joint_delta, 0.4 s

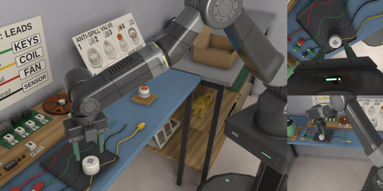R joints 13 58 56 0 66 -96, 679 -210 76, 0 -1 -100, -99 12 0, 60. Torso joints 442. Camera 894 355 644, -49 -68 -54, -82 58 1

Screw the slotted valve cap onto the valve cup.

R500507502501489500500
